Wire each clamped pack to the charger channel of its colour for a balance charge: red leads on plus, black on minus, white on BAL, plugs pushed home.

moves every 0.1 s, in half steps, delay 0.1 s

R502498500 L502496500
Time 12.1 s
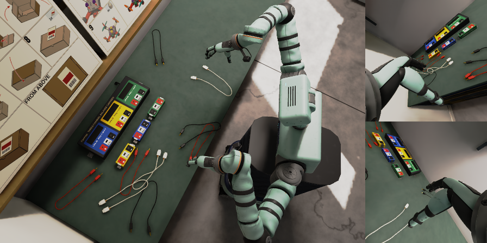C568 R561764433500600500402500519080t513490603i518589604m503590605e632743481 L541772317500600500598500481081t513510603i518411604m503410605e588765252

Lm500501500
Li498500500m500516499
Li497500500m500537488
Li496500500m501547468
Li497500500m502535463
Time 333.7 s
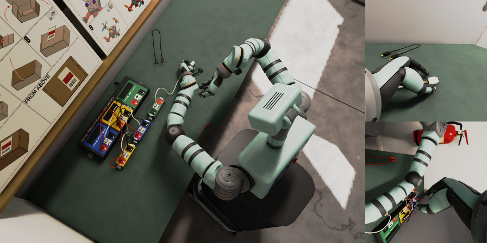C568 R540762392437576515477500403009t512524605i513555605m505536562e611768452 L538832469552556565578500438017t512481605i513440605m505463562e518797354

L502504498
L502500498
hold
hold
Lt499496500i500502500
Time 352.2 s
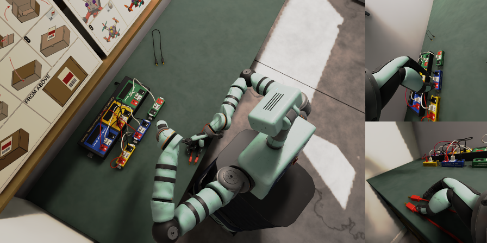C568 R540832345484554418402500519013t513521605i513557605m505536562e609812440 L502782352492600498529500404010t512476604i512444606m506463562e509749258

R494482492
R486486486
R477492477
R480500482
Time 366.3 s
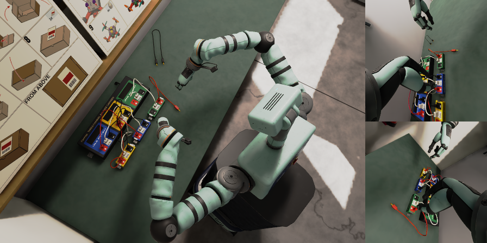C568 R523781407494600506431500427007t512525604i513554605m506537562e608749446 L502779356484599501515504401010t512476604i512444606m506463562e506749261

L507478532506530518500
L505476532506530518500
L505476532506530520500
L505478532506530520500
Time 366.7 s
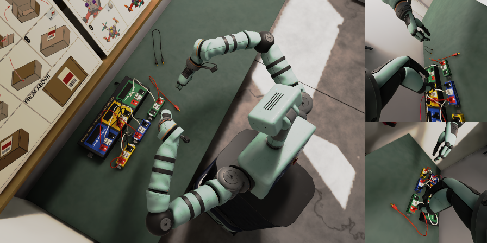C568 R523781407494600506431500427007t512525604i513554605m506537562e608749446 L502774364471595510491508401010t512476604i512444606m506463562e503750266

L507478532504530518500e485500528
L507478534504530518500
L505478532506530518500
L505478532506530518500
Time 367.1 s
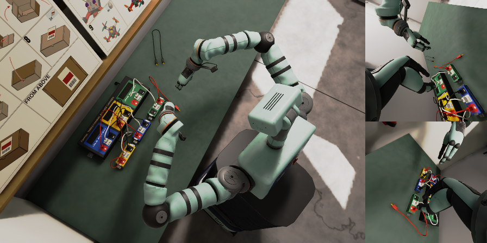C568 R523781407494600506431500427007t512525604i513554605m506537562e608749446 L502770372461590521467508406010t512476604i512444606m506463562e500751272

L505476532506530518500
L505478532506530518500
L505478532506530518500
L505480528504528518500
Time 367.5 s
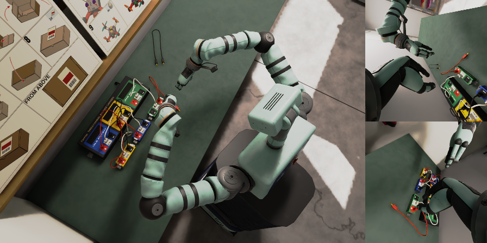C568 R523781407494600506431500427007t512525604i513554605m506537562e608749446 L503765380456583534445505417010t512476604i512444606m506463562e497752279

L503482524504524516500
L504484520504518512500
L504488516504514508500
L504490510502510506500
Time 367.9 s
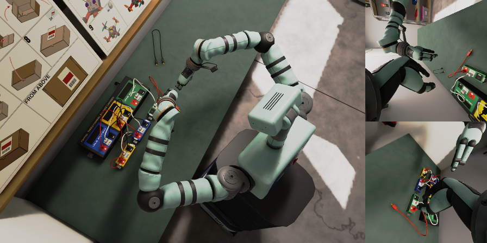C568 R523781407494600506431500427007t512525604i513554605m506537562e608749446 L503762385454578543432501426010t512476604i512444606m506463562e495754283

hold
hold
hold
B501500505
B504500518
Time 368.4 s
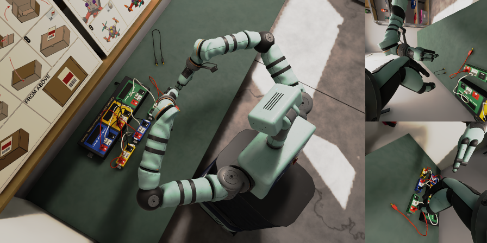C568 R523781407494600506432500427007t512525604i513554605m506537562e607749446 L503762385454577544431500427010t512476604i512444606m506463562e495754284

B508500535
B512501550
B514501558
B514501559
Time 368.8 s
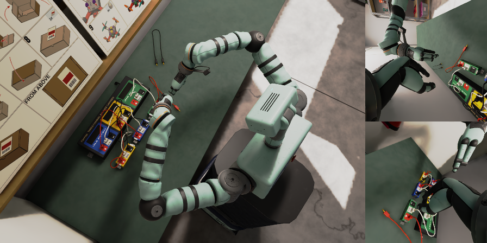C568 R511781397493600505441500419007t512525604i513554605m506537562e587750446 L493762373449577538441500420010t512476604i512444606m506463562e498754269

B512501553
B509500540
B505500524
hold
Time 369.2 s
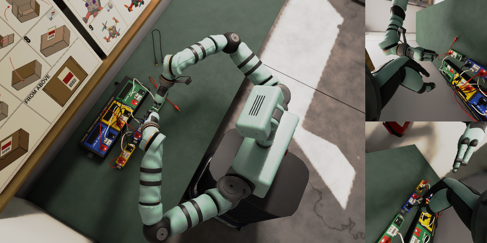C568 R498782382492600504453500412007t512525604i513554605m506537562e569749443 L484762356444577530453500412010t512476604i512444606m506463562e503754256

hold
hold
hold
R500500500
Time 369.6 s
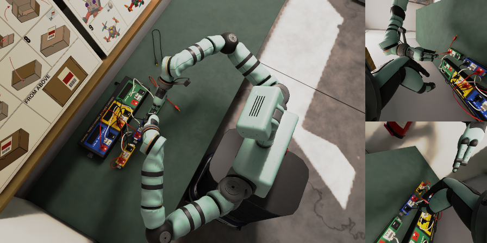C568 R498781382492600504454500411007t512525604i513554605m506537562e569749443 L484762355444577530453500412010t512476604i512444606m506463562e503754256

hold
hold
hold
R504498502
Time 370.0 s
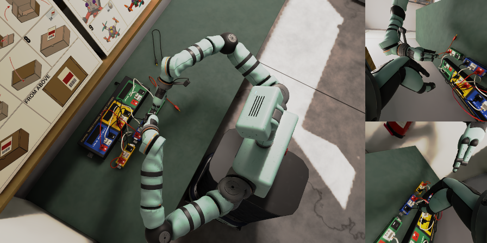C568 R498782382492600504454500411007t512525604i513554605m506537562e569749443 L484762355444577530453500412010t512476604i512444606m506463562e503754256

R502506508496502494500e494522502
R502522520488508484500e490548508
R503542536479514471500e490574514
R507560552471516461500e494600516
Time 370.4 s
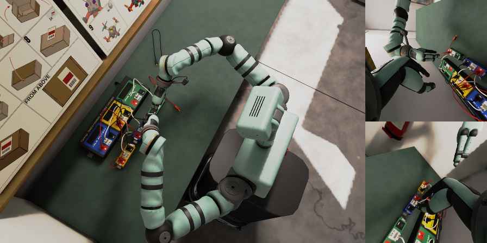C568 R498787386505600495448498414007t512525604i513554605m506537562e568759445 L484762355444577530453500412010t512476604i512444606m506463562e503754256

R514576568465520453500e502620516
R524592581463522449500e512632512
R534602585461522451500e524632509
R542602581463520455500e532620503
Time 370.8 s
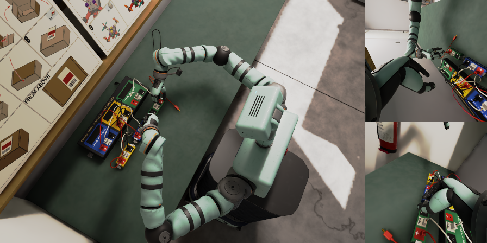C568 R503807402537586464434497425007t512525604i513554605m506537562e571787449 L484762355444577530453500412010t512476604i512444606m506463562e503754256

R546594569469516461500e532600497
R543574551479512469500e528572493
R529544529488508482500e516540492
R512516510
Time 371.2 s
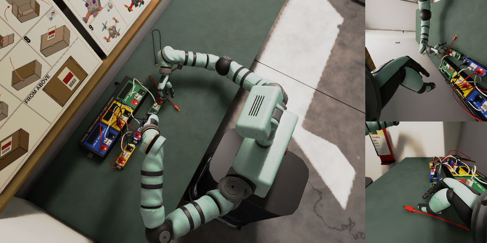C568 R512822413549568446427500432007t512525604i513554605m506537562e577802449 L484762356444577530453500412010t512476604i512444606m506463562e503754256

R504502500500500498500
R502496498
hold
R502496500
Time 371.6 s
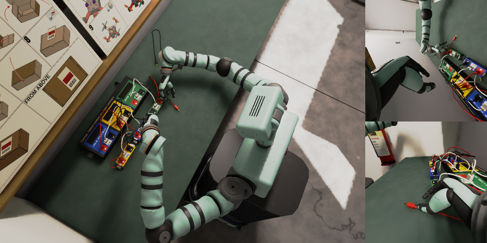C568 R512823413550567446426500432007t512525604i513554605m506537562e578804448 L484762356444577530453500412010t512476604i512444606m506463562e503754256

hold
R506502494t501496500i500504500
R516510484498500500500
R523518479
R523522479
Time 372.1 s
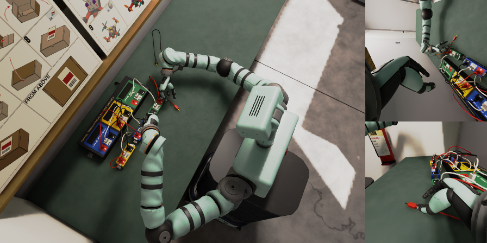C568 R514825411550567445426500432012t513522604i513557605m506537562e581807449 L484762355444577530453500412010t512476604i512444606m506463562e503754256

R520520480
R516518484498500498500
R510516488
R506514492500500500500
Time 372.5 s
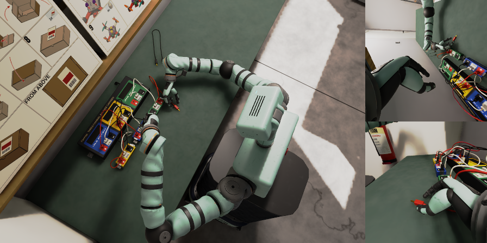C568 R518830407551566445426500432013t513521604i513558605m506537562e584811448 L484762356444577530453500412010t512476604i512444606m506463562e503754256

R506510496
hold
hold
Rt499502500i500498500
Rt499505500i500495500
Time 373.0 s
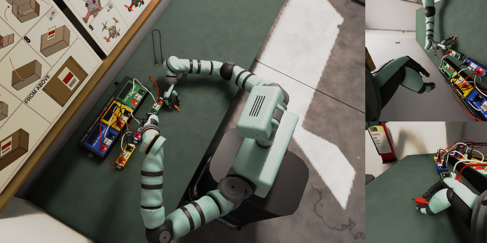C568 R518832407551566445426500432013t513521604i513558605m506537562e585812448 L484762355444577530453500412010t512476604i512444606m506463562e503754256

hold
Rt499504500i500494500
Rt499504500i500494500
Rt499504500i500494500
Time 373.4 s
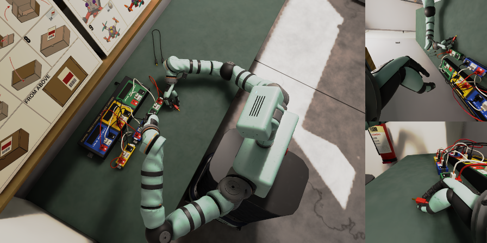C568 R518832407551566445426500432006t513526604i513553606m506537562e585812448 L484762355444577530453500412010t512476604i512444606m506463562e503754256

Rt500504500i501493500
R502500500t500505500
Rt500506498i501492497
Rt500512495i502487494m500500497
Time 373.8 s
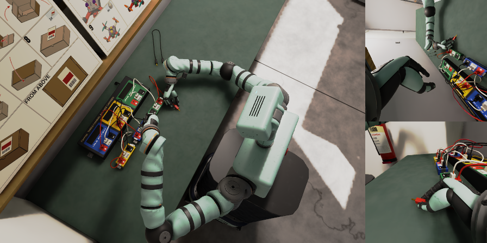C568 R518832407551566445426500432002t514528605i513549607m506537562e584812448 L484762355444577530453500412010t512476604i512444606m506463562e503754256

Rt501518492i503481491
Rt501518493i503483492
Rm500500497
Ri499483492
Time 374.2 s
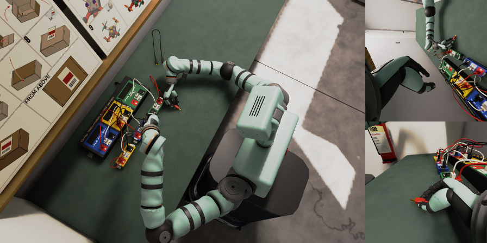C568 R518833407551566445426500432000t514529604i520547605m506537559e585812448 L484762356444577530453500412010t512476604i512444606m506463562e503754256

Rm500500497
hold
Rt503517494i496483492m500500497
R500492500
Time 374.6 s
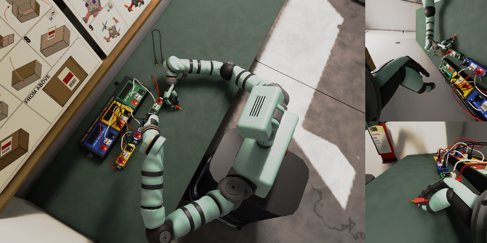C568 R518833407551566445426500432000t513529604i519547606m506537556e585812448 L484762355444577530453500412010t512476604i512444606m506463562e503754256

R502474500
R502454500500500502500t503514495i502487495m500501498
R500434500504500504500t502510497i501493497
R496420498508498508500t502509498i501493498
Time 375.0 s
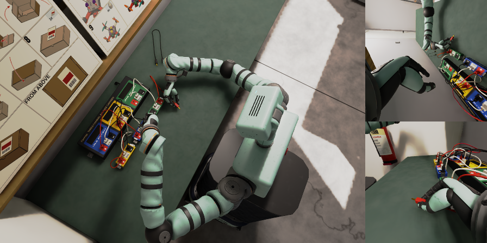C568 R518826407550567445426500432001t515528604i513547605m506538553e584810449 L484762356444577530453500412010t512476604i512444606m506463562e503754256

R490414496516496514500
R482418496522494521500t500508498
R476432497523492523500
R472446495523492525500
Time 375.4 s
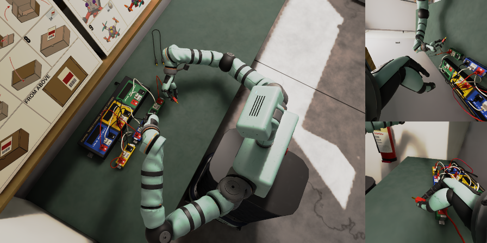C568 R514809407543579457429500430002t515529605i513549606m506538553e580799452 L484762356444577530453500412010t512476604i512444606m506463562e503754256

R470460495523492525500i502491497
R468468495523492525500
R464474495521494527500
R462480497521494527500t499509497i501489496
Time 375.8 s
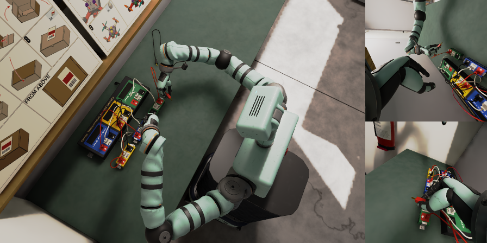C568 R505801406527594477434500425002t515529605i514549606m506538553e572789449 L484762355444577530453500412010t512476604i512444606m506463562e503754256

R462484497523492527500t499511496i501488495
R462486495523492529500t500513496i502486495e473498473
R462490497521494529500t501515494i503485494
R462492497521494527500t501516494i503483493
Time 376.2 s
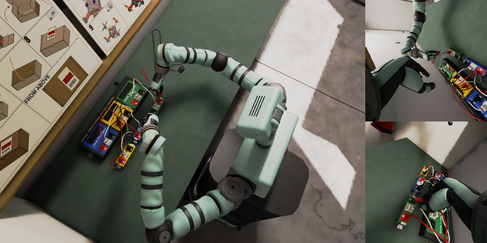C568 R495799406507600494438500421001t515529604i514548606m506538553e567788444 L484762355444577530453500412010t512476604i512444606m506463562e503754256

R460494497521492529500t501517493i503482492
R460496497519492528500
R462498497519494528500
R464500497519494530500
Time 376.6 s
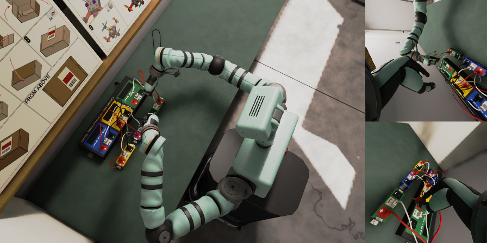C568 R485798406486599510443500418001t515529604i513548606m506538553e563789439 L484762355444577530453500412010t512476604i512444606m506463562e503754256

R464502497519492530500
R466506497519492528500
R468508497519494528500
R470512497519494530500t500513495i503486494
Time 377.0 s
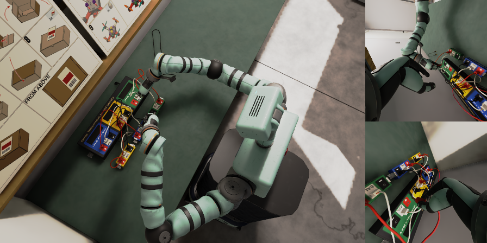C568 R476800406467592521447500415001t515529604i513548606m506538553e562791437 L484762355444577530453500412010t512476604i512444606m506463562e503754256

R472516499517492530500t500509497i502490496
R476522499515492530500t499510497i501489496
R484528500513494526500t499508498i500492497
R490532500510496518500
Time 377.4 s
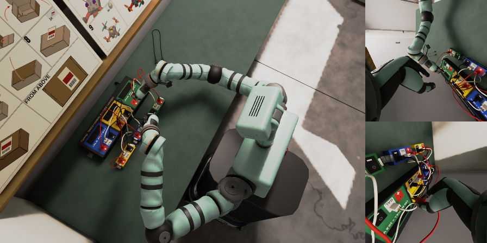C568 R469805406444577530452500412002t514528604i513548605m506538553e564801435 L484762355444577530453500412010t512476604i512444606m506463562e503754256

R496534500506498510500t500508498
R500532498
R502518500
hold
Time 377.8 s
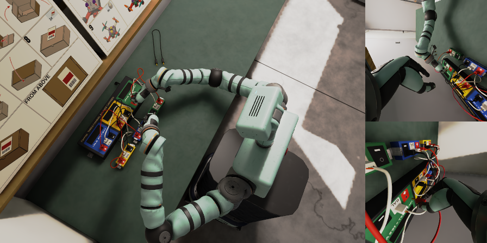C568 R468812405441574532453500412002t514528605i513548605m506538553e566806434 L484762355444577530453500412010t512476604i512444606m506463562e503754256

hold
hold
R502498500
hold
